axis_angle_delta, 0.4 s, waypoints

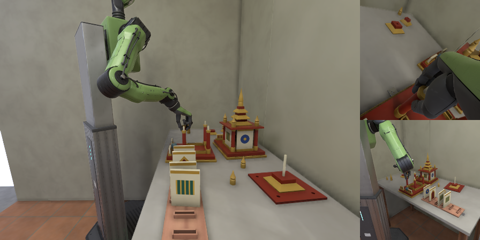R 272 -255 131, 4 3 -100, 98 -18 3, 11, tips 14 34 124, 24 59 126, 6 59 124, -10 35 64. Base. Camera -295 -949 354, 60 77 -19, 79 -62 -3

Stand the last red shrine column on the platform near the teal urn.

position: 0.0 0.0 0.3; rotation: -0.91 0.42 -0.06 0.3; gripper: 2.2; thumb: 0.0 -0.7 0.0; index: 0.0 0.8 0.0; middle: 0.0 0.7 0.1; ring: 0.0 0.2 0.0
